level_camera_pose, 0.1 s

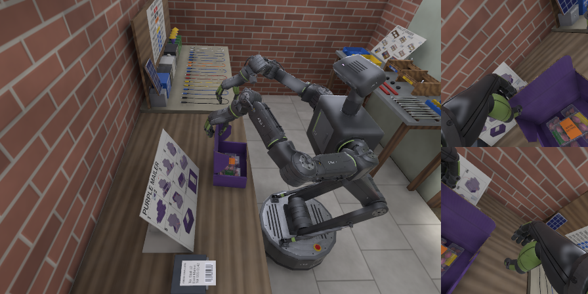R 56 611 979, -9 100 -1, -99 -9 4, 45, tips 15 17 124, 21 76 125, 4 77 125, -12 77 122, -28 79 109. L 7 626 759, -9 100 1, 98 9 -18, 16, tips 15 -31 124, 21 -61 125, 4 -63 125, -12 -62 122, -28 -64 109. Base. Camera 905, 3 68 73, 100 -4 0
R514653495491600499401491504045t500500500i500500500m500500500r500500500l500500500 L502656440491600501598509482016t500500500i500500500m500500500r500500500l500500500 B500500500

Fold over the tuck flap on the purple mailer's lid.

Rl500499500 L502656440491600501598509482011t500497500i500504500m500504500r500505500l501505500
